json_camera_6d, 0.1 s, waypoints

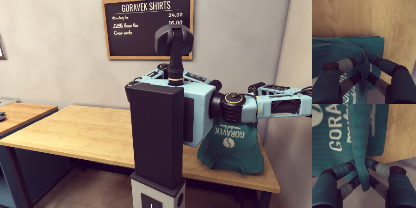R 537 104 1106, 13 79 60, 29 -61 74, 2, tips 18 -11 129, 19 7 128, -19 10 129, -19 -10 129. L 338 86 1171, 13 79 60, 29 -61 74, 1, tips 19 12 129, 19 -5 127, -19 -8 128, -19 8 128. Base. Camera 668, -3 -94 -34
{"right": {"position": [0.537, 0.104, 1.106], "rotation": [-0.949, -0.079, 0.304, 0.288, -0.607, 0.741], "gripper": 0.002, "thumb": [0.018, -0.011, 0.129], "index": [0.019, 0.007, 0.128], "middle": [-0.019, 0.010, 0.129], "ring": [-0.019, -0.010, 0.129]}, "left": {"position": [0.338, 0.086, 1.171], "rotation": [-0.950, -0.076, 0.304, 0.286, -0.608, 0.741], "gripper": 0.001, "thumb": [0.019, 0.012, 0.129], "index": [0.019, -0.005, 0.127], "middle": [-0.019, -0.008, 0.128], "ring": [-0.019, 0.008, 0.128]}, "base": [0.000, 0.000, 0.000]}

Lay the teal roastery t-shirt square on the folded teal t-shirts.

{"right": {"position": [0.545, 0.119, 1.136], "rotation": [-0.947, -0.082, 0.312, 0.303, -0.556, 0.774], "gripper": 0.000, "thumb": [0.019, 0.011, 0.116], "index": [0.019, -0.025, 0.105], "middle": [-0.019, -0.025, 0.104], "ring": [-0.019, 0.024, 0.105]}, "left": {"position": [0.345, 0.102, 1.201], "rotation": [-0.950, -0.076, 0.304, 0.293, -0.557, 0.777], "gripper": 0.000, "thumb": [0.018, -0.010, 0.116], "index": [0.019, 0.022, 0.107], "middle": [-0.019, 0.024, 0.105], "ring": [-0.019, -0.024, 0.105]}, "base": [0.000, 0.000, 0.001]}
